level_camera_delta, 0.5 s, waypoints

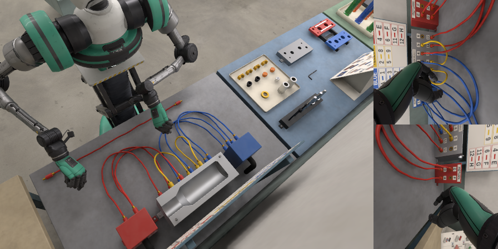R -352 964 196, -20 76 -62, 96 1 -29, 14, tips 15 26 125, 15 68 125, 6 44 74, -10 40 66, -21 39 60. L 19 960 475, 64 77 0, -2 1 100, 15, tips 15 -26 125, 15 -68 125, 6 -43 74, -10 -40 66, -21 -39 59. Base. Camera 1068, 9 89 46, 99 -10 0

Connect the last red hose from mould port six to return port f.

R362559565498571501499t500499500i500500500m500499500r500500500l500500500 L539561693502429497501t500501499i500500500m500500500r500500500l500500500 B500500500
